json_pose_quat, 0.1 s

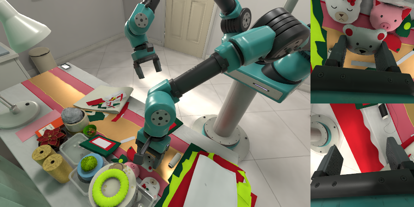R 668 -181 913, 0 56 -83, 100 1 1, 85. L 873 109 809, 29 11 -95, 34 -94 -1, 55. Camera 1001 314 1296, -42 -58 -70, -81 59 0
{"right": {"position": [0.668, -0.181, 0.913], "rotation": [0.206, -0.672, -0.680, -0.208], "gripper": 0.085}, "left": {"position": [0.873, 0.109, 0.809], "rotation": [0.031, -0.973, -0.170, -0.154], "gripper": 0.055}}

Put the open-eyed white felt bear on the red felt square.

{"right": {"rotation": [0.206, -0.673, -0.679, -0.207]}, "left": {"position": [0.867, 0.105, 0.810], "rotation": [0.029, -0.975, -0.166, -0.148]}}
